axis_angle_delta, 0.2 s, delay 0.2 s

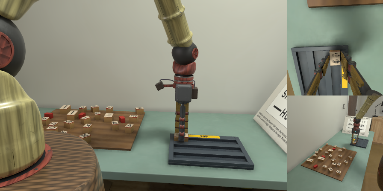R 411 -445 42, 0 0 -100, 96 -27 0, 39. Base. Camera -392 -195 386, 96 -14 -25, -14 -99 0

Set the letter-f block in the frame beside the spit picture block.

position: -0.1 0.0 0.5; rotation: -0.58 -0.80 -0.15 0.1; gripper: 4.4
base: 0.0 0.0 0.0
